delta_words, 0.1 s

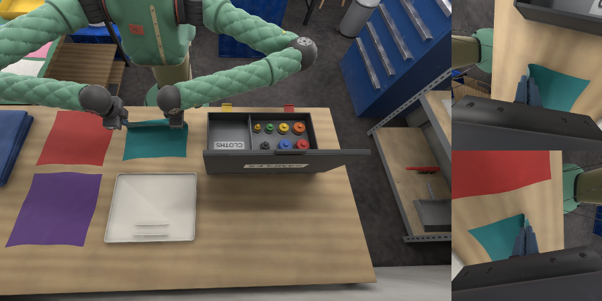R -374 745 463, -1 97 23, -2 -23 97, 2. L -154 759 483, -1 97 24, 3 24 -97, 2. Base. Camera 825, 4 91 42, 100 -4 0

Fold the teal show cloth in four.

R right 2 down 4 near 24 tipaway 5 close 2 L right 1 down 4 near 18 tipaway 5 close 1 B500500500
